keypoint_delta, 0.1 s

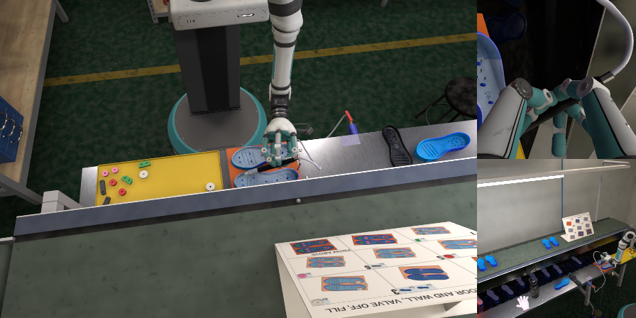R 129 901 416, -3 17 -99, -76 -65 -9, 16, tips 0 -10 139, 11 -10 141, 9 17 143, -8 18 144, -11 -9 142. Base. Camera 1035, 0 90 43, 100 0 0

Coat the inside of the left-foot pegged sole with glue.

R535490494489489498509512501t501509493i491526488m498468480r499466479l510519490 B500500500
